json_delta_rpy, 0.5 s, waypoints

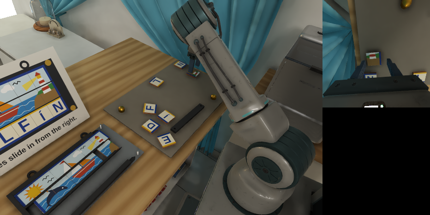R 434 -469 56, 0 0 -100, 8 100 0, 62. Camera 189 395 626, 29 -66 -70, -87 -48 9

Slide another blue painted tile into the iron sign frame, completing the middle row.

{"arm": {"position": {"x": -0.9, "y": -5.2, "z": -0.6}, "rotation": {"roll": -0.5, "pitch": -0.3, "yaw": 0.0}, "grip": 0.57}}
